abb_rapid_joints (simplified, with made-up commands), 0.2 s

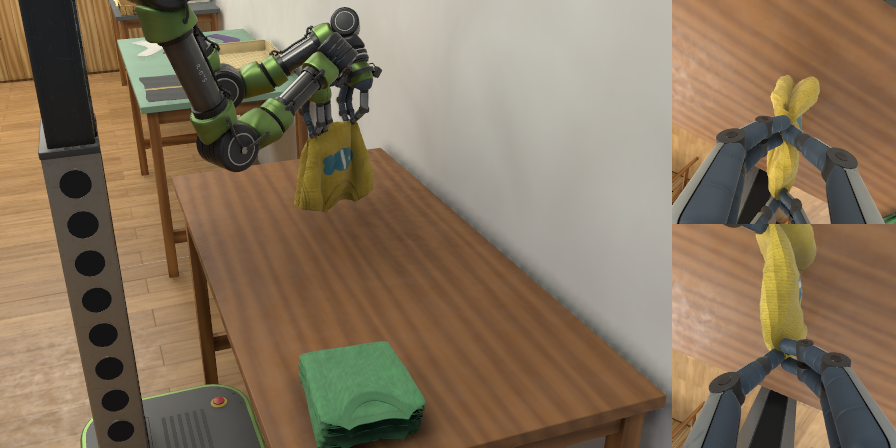R joints -25 14 105 51 -105 110, 455 70 268, 0 17 -99, 41 -90 -15, 0, tips 0 -8 145, 12 4 146, -12 3 146. L joints -7 22 97 29 -104 132, 573 126 270, -12 12 -99, 37 -91 -16, 0, tips 0 6 145, 12 -2 144, -12 -7 147. Torso joints 759. Base. Camera -49 -1675 876, 27 86 -43, 95 -31 -3
T_ROB_R: MoveAbsJ [-25.2,13.8,105.2,51.3,-105.4,109.8], v10, fine, tool0;
T_ROB_R: g_MoveTo 0.0;
T_ROB_R: Set_thumb [0.0,-8.3,145.3];
T_ROB_R: Set_index [11.5,3.8,146.3];
T_ROB_R: Set_middle [-11.5,3.3,146.1];
T_ROB_L: MoveAbsJ [-6.7,22.3,97.0,29.2,-103.9,131.6], v10, fine, tool0;
T_ROB_L: g_MoveTo 0.0;
T_ROB_L: Set_thumb [0.0,6.1,144.6];
T_ROB_L: Set_index [11.5,-2.1,144.5];
T_ROB_L: Set_middle [-11.5,-6.8,147.1];
Set_torso [759.0];
Set_base [0.0,0.0,0.0];

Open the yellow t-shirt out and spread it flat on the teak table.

T_ROB_R: MoveAbsJ [-25.2,14.0,105.5,51.4,-105.6,110.1], v150, fine, tool0;
T_ROB_R: Set_thumb [0.0,5.7,139.3];
T_ROB_R: Set_index [11.5,-5.5,142.0];
T_ROB_R: Set_middle [-11.5,-6.2,141.9];
T_ROB_L: MoveAbsJ [-6.7,22.5,97.2,29.3,-104.2,131.8], v150, fine, tool0;
T_ROB_L: Set_thumb [0.0,-5.0,139.2];
T_ROB_L: Set_index [11.5,3.3,142.1];
T_ROB_L: Set_middle [-11.5,4.4,142.4];
Set_torso [784.7];
